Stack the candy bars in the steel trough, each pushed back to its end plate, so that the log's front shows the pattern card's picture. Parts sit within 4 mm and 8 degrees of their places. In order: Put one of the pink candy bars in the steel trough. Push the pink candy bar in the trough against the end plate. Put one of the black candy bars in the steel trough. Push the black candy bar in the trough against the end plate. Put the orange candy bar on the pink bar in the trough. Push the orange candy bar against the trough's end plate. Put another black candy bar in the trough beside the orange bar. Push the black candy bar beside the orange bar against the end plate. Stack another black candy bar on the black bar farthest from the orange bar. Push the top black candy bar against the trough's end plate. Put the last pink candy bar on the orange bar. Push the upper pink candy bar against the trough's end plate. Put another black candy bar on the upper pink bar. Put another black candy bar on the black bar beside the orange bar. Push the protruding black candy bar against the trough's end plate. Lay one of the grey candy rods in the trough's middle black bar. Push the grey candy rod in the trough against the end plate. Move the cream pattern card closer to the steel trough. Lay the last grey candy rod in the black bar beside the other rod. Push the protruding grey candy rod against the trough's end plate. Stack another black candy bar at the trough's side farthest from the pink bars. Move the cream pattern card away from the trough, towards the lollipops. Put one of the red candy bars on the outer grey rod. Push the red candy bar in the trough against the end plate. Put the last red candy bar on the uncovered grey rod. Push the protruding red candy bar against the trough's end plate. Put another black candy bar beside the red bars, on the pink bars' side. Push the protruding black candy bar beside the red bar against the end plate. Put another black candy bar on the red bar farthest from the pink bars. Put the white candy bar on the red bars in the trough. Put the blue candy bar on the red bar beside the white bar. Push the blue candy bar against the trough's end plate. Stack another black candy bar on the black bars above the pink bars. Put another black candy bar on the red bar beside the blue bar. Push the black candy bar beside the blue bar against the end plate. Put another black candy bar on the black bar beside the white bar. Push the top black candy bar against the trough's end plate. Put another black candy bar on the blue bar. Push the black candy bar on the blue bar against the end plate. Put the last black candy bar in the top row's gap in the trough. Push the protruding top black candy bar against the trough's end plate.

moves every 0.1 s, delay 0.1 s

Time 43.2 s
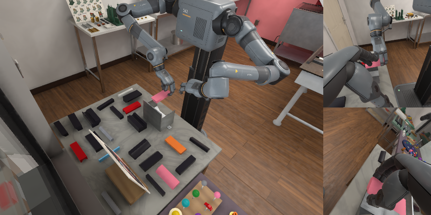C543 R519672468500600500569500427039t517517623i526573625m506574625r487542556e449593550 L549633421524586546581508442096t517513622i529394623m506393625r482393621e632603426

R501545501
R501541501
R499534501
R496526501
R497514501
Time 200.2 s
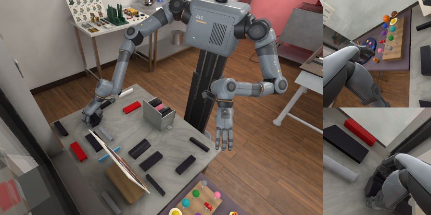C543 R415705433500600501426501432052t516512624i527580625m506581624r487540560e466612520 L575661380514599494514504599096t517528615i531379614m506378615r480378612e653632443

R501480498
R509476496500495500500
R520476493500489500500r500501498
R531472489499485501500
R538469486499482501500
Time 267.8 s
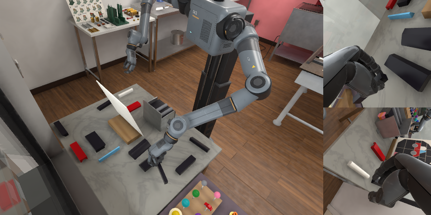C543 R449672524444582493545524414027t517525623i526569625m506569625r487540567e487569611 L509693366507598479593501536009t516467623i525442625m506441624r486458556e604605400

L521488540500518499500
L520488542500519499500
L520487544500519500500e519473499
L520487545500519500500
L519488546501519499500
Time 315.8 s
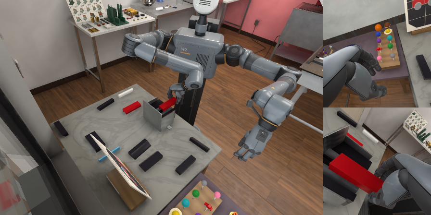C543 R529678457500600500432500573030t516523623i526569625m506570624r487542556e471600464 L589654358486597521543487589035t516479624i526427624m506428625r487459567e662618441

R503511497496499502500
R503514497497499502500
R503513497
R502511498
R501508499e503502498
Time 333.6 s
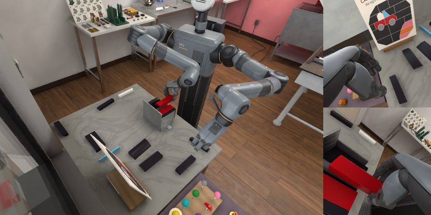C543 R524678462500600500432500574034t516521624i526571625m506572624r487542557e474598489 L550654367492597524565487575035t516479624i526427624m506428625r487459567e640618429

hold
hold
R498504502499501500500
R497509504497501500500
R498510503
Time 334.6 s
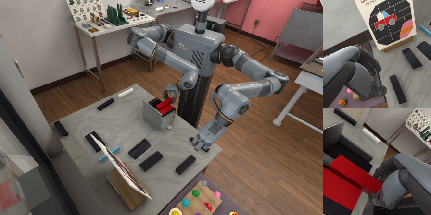C543 R523684462500600497432502573034t516521624i526571625m506572624r487542557e474602488 L550654367492597524565487575035t516479624i526427624m506428625r487459567e640618429

R500503500500500500500
hold
hold
Rt502516496i499492498m500493498
R500501500t501500500i500499500m500499500
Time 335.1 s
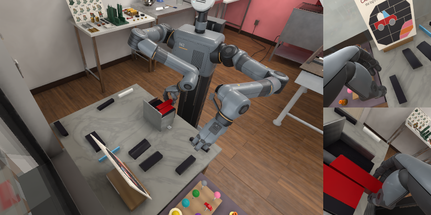C543 R523686462499600497432501573034t516521624i526571625m506572624r487542557e475603488 L550654367492597524565487575035t516479624i526427624m506428625r487459567e640618429

Rt500499500i500501500m500501500
Rt500499500i500502500m500502500
Rt500499500i500502500m500502500
Rt500498500i500503500m500503500
Rt500496500i500505500m500505500r500499503
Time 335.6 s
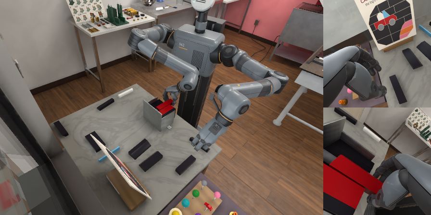C543 R523686462499600497432501573040t516518624i526574625m506574624r487542557e475603488 L550654367492597524565487575035t516479624i526427624m506428625r487459567e640618429

Rt500497500i500504500m500504500r500499505
Rt500499500m500502500r500499505
Rr500499506
Rr500499505
hold
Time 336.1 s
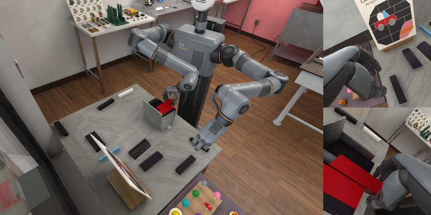C543 R523686462499600497432502573046t516515624i526578625m506578624r487540564e475603488 L550654367492597524565487575035t516479624i526427624m506428625r487459567e640618429

hold
hold
R503500504499500501500
R509500509496500504500
R515500514494500507500e516492493
R519500518492500509500
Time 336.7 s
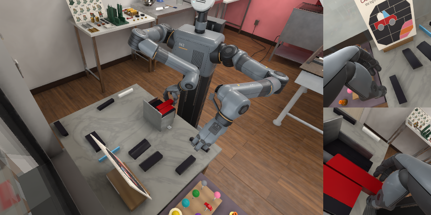C543 R525686464496600494432502573046t516515624i526578625m506578624r487540566e476602487 L549654367492597524565487575035t516479624i526427624m506428625r487459567e640618429

R518500515492500508500
R514500509495500505500
R510499502498500503500
R509498495
R511498491
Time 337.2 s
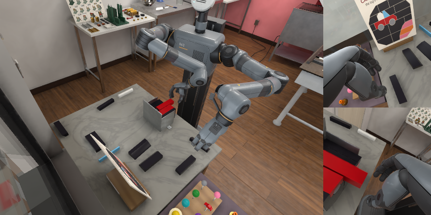C543 R533686469484597483432501573046t516515624i526578625m506578624r487540566e486600483 L550654367492597524565487575035t516479624i526427624m506428625r487459567e640618429

R511497489
R507498491
R502499493
R495499492
R488499488
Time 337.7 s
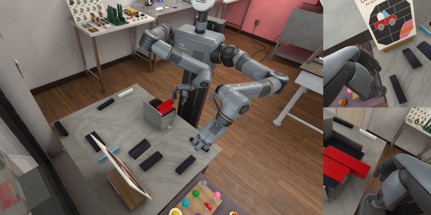C543 R537685464484597484432501573046t516515624i526578625m506578624r487540566e490601481 L550654367492597524565487575035t516479624i526427624m506428625r487459567e640618429

R484500485
R484500485e491497504
R485500486e494496503
R489500490
R493500494
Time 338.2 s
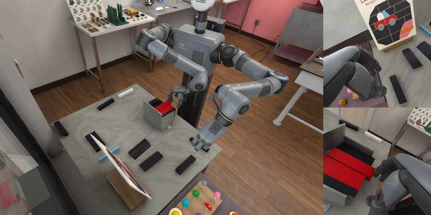C543 R530685457484597484432501573046t516515624i526578625m506578624r487540566e486601483 L549654367492597524564487575035t516479624i526427624m506428625r487459567e640618429

hold
R502498502e502494501
R508494507e509485501
R510489509e509482502
R508482508e504484503
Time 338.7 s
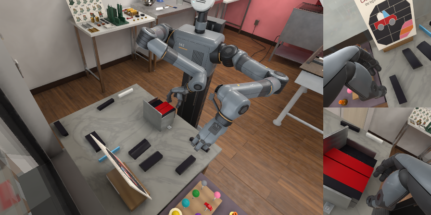C543 R529684457484597484432501573046t516515624i526578625m506578624r487540566e487598483 L549654367492597524565487575035t516479624i526427624m506428625r487459567e640618429

R504483505e500490503
R501491502e499495502
hold
hold
hold
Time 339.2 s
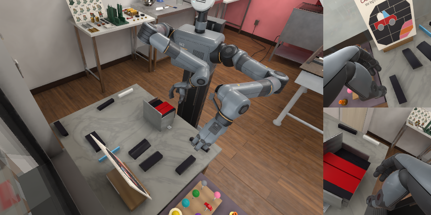C543 R531678459484597483432501573046t516515624i526578625m506578624r487540566e488593484 L549654367492597524565487575035t516479624i526427624m506428625r487459567e640618429

R499500502500505500500
R497500503500509499500
R495500504500512499500
R494500505500515499500
R493500505499517499500
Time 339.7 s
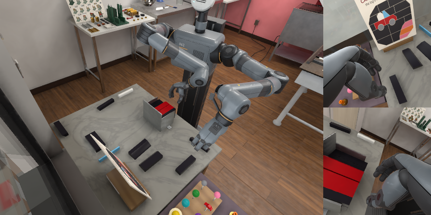C543 R530678460483598485441502581046t516515624i526578625m506578624r487540566e487593485 L550654367492597524565487575035t516479624i526427624m506428625r487459567e640618429

R493500506499518500500e491498505
R493499506500519500500e491498505
R493499506500519499500e488499506
R492499506500519499500e487499507
R492499507500519499500e486499508
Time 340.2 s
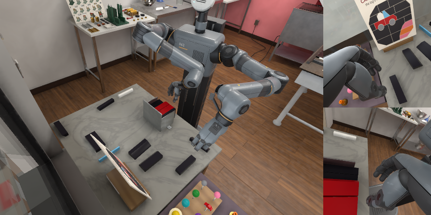C543 R526678463480598491472503596046t516515624i526578625m506578624r487540566e481593487 L550654367491597524565487575035t516479624i526427624m506428625r487459567e640618429

R492499506500519499500e486498509
R492499506500519500500
R492499506499519500500
R492499506499519499500
R492499506500519499500
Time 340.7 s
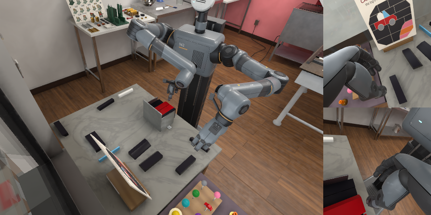C543 R522677467479598497509505600046t516515624i526578625m506578624r487540566e473592492 L550654367492597524565487575035t516479624i526427624m506428625r487459567e640618429

R491498505500519500500e486496513
R491498505499519500500e487494514
R492498505499518500500e486496515
R491499505499518499500e485497516
R491499505499519499500e485497517
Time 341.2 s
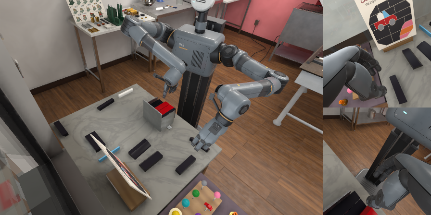C543 R517676470480598504544506590046t516515624i526578625m506578624r487540566e464591500 L550654367492597524565487575035t516479624i526427624m506428625r487459567e640618429

R490499505500519500500e486497518
R490499505500519500500e487497518
R491498504499519500500e487497520
R490499503499519500500e488497520
R489499504499519500500e489497520
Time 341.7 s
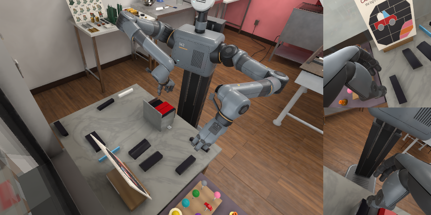C543 R512676473483598509574507567046t516515624i526578625m506578624r487540566e457589510 L549654367492597524565487575035t516479624i526427624m506428625r487459567e640618429

R489499504499519500500e489496522
R489499503499519500500
R489499503500518500500
R488499502500518500500
R488500502499519500500
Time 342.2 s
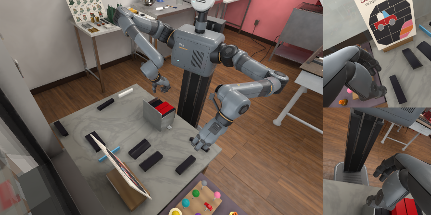C543 R506675475487598514593507537046t516515624i526578625m506578624r487540566e451587522 L549654367492597524565487575035t516479624i526427624m506428625r487459567e640618429

R487500502499519501500e494496523
R487500502500519501500e496495521 L500500502
R487500501500519500500e496497522 L497500510499500500500
R486501501499518500500 L493501520498501499500
R485501501499518501500 L489501529497502499500
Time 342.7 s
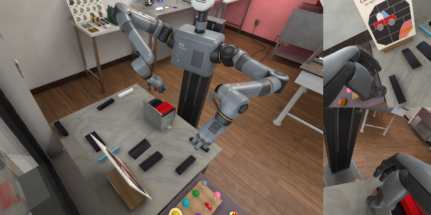C543 R499675476492598517600508500046t516515624i526578625m506578624r487540566e447586535 L549654369492597524565487575035t516479624i526427624m506428625r487459567e641618429

R485500501500519501500 L485502535497502499500
R485501500500519501500 L480504540496502499500
R484501498499519501500 L476505542496502499500
R484502498500519501500e500499518 L474507543497502499500
R483502498500519501500e501498517 L473509543497502499500
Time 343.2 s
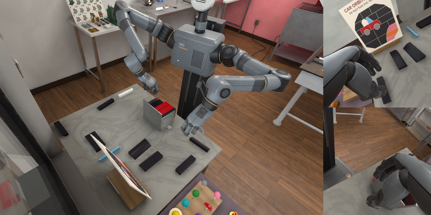C543 R491676476497598518593510465046t516515624i526578625m506578624r487540566e445587547 L540656388494598517567491574035t516479624i526427624m506428625r487459567e643618431

R482502497499519501500e501500517 L472509543497501499500
R482503497500519500500 L472509543497501499500
R481503496500519500500 L473510543497502499500
R480503495500518501500 L474511542497502499500
R480504495500519501500 L474511543497502500500e472512490
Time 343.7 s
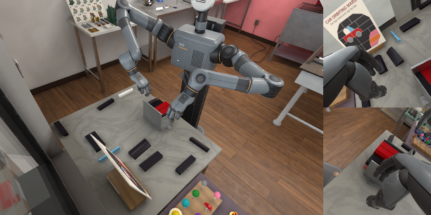C543 R482678474503598519574510433046t516515624i526578625m506578624r487540566e446587556 L525661412497599511569494572035t516479624i526427624m506428625r487459567e635624426

R480504495500519501500 L476511543498501500500e469511491
R479504494500519501500e500504509 L477512545498501499500
R478504493500518501500e499507508 L479513545498502499500
R476505492500518501500e498509507 L481513546498502499500
R475506490500519501500e497509505 L483513546498501500500
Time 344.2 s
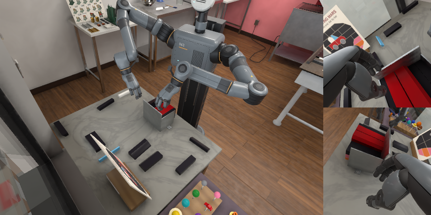C543 R470680471508598517545512412046t516515624i526578625m506578624r487540566e446589561 L512667436498600506571497571035t516479624i526427624m506428625r487459567e617631421

R475506490500519501500 L487514543498501500500
R474506489500519501500 L491515539498501499500
R474506488500519501500e498505496 L498514530497501499500
R472507487500519501500 L503514522
R470507486500518501500 L503509511499501500500
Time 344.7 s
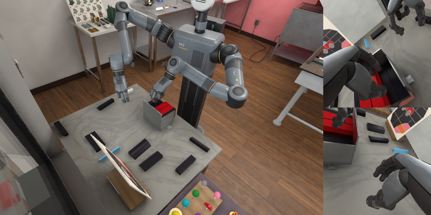C543 R456683465513598514510513401046t516515624i526578625m506578624r487540566e444592561 L506675458500600501572500569035t516479624i526427624m506428625r487459567e599638422

R468507484501518501500
R467506483501518500500
R466506482500517500500
R468503484500514501500
R473501487500511501500
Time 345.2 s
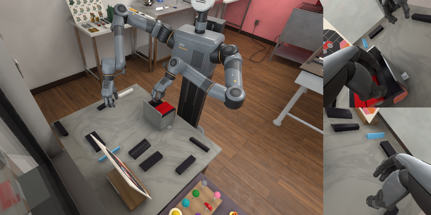C543 R438687456517598511476515404046t516515624i526578625m506578624r487540566e443594553 L506677461500600500573500569035t516479624i526427624m506428625r487459567e597639422

R485500492e500498491
hold
hold
hold
L499506501
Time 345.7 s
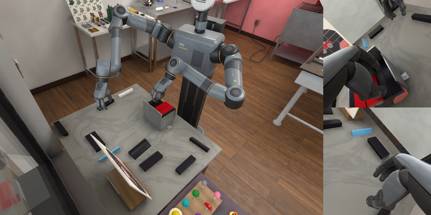C543 R431688452517598509467515407046t516515624i526578625m506578624r487540566e443594548 L506677461500600500573500569035t516479624i526427624m506428625r487459567e598639422

L499512501
L500515501500500499500
L500514500
L500511500
R500500500500501500500 L501508500
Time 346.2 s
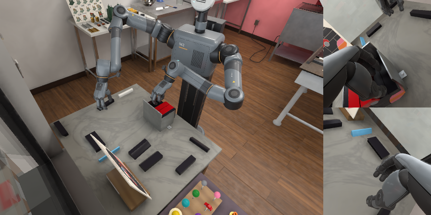C543 R431688452517598509467514407046t516515624i526578625m506578624r487540566e443594549 L506683461501600500573500569035t516479624i526427624m506428625r487459567e598642423

L502504498
R501500500500500500500 L503501496
hold
L501499500
hold
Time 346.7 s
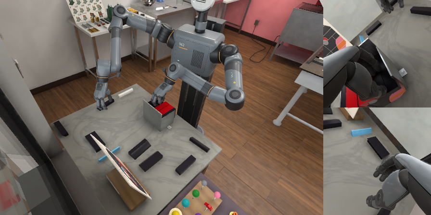C543 R431688452517598509467514407046t516515624i526578625m506578624r487540566e443594549 L507685460501600500573500569035t516479624i526427624m506428625r487459567e599643423

R499500501
hold
hold
L502500498
L503500497501501501500
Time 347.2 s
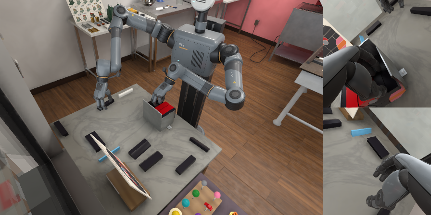C543 R431688452517598509467514407046t516515624i526578625m506578624r487540566e443594549 L507685460501600500573500569035t516479624i526427624m506428625r487459567e599643423

hold
L501500499500500500500
hold
hold
L497500502e495497499
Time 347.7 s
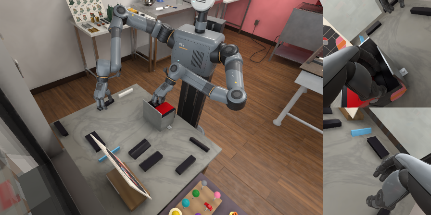C543 R431688452517598509467514407046t516515624i526578625m506578624r487540566e443594549 L508685459500600501573500568035t516479624i526427624m506428625r487459567e601642423

L495500504499499500500
L496499504
L498497503
L500493501
L501489501
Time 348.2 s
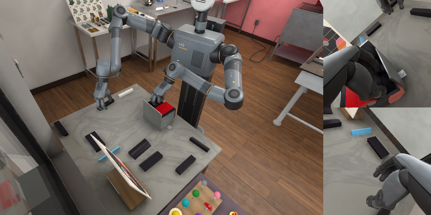C543 R431688452517598509467514407046t516515624i526578625m506578624r487540566e443594549 L506684461500600500573500569035t516479624i526427624m506428625r487459567e598642423

L501485500
L500483500
L499489500
hold
L500499500
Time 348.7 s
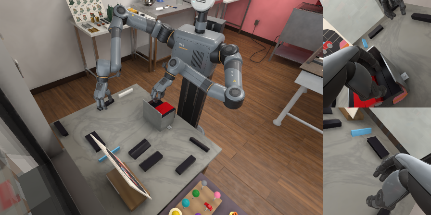C543 R431688452517598509467514407046t516515624i526578625m506578624r487540566e443594549 L506678461500600500573500569035t516479624i526427624m506428625r487459567e597639422

hold
R500500498t500497500i500503500m500503500 L501499498
R497502490500502501500t500492500i501508500m500508500 L502494490501498500500
R493504479499505502500t500488500i501512500m500512500 L504489480501495500500
R489506470499508502500 L508486470501493499500
R486506465499510503500e503505465 L512485464502492499500
